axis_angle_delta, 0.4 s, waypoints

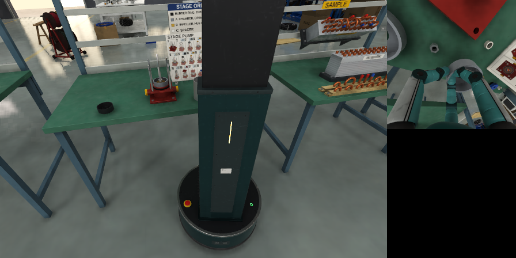R 460 -171 837, 27 8 -96, 92 26 28, 1, tips 0 -13 150, 5 3 152, -5 3 152. Base. Camera -720 102 1328, 79 5 -62, 3 -100 -3

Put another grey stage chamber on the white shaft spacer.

position: 0.0 0.2 0.6; rotation: -0.05 0.09 1.00 0.8; gripper: 1.3; thumb: 0.0 1.4 -0.8; index: -2.4 -1.4 -1.9; middle: 2.5 -1.4 -1.9
base: 0.0 0.0 0.0
